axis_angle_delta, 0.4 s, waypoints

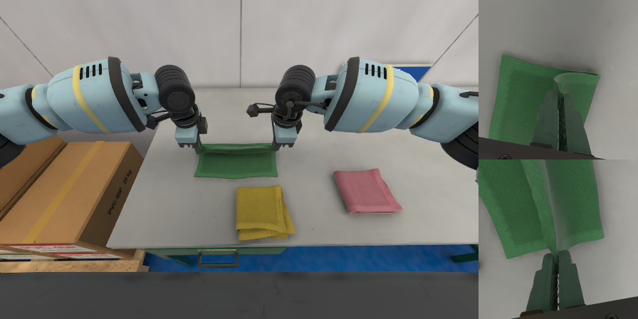R 557 -117 884, 16 -1 -99, 99 0 16, 4. L 556 132 885, 17 0 -99, 99 1 17, 4. Base. Head 0 52. Camera 202 0 1265, 61 0 -79, 0 -100 0

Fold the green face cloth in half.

right position: -2.5 0.1 -2.6; rotation: 0.00 -1.00 0.01 3.4; gripper: 0.4
left position: -2.4 -0.1 -2.6; rotation: 0.00 -0.99 0.12 3.1; gripper: 0.3
base: 0.0 0.0 0.0
